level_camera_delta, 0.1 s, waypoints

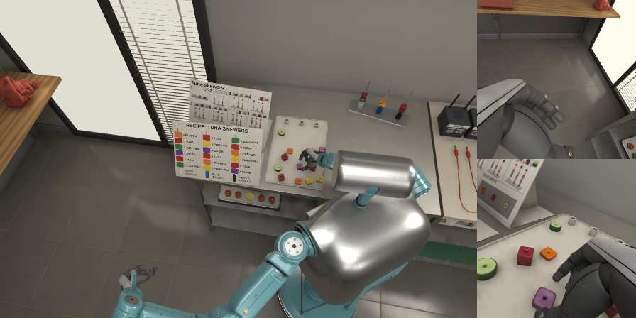R 227 1393 822, -45 89 -4, -7 1 100, 27, tips 15 18 124, 15 76 125, 6 44 74. L -367 1093 257, 41 67 62, 90 -42 -14, 36, tips 15 -21 125, 21 -72 126, 4 -72 125. Base. Camera 1433, -5 85 52, 100 6 0

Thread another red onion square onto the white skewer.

R495515501501502500501t500501500m500500500 L500500499500502500499t500500500i500500500m501500500 B500500500
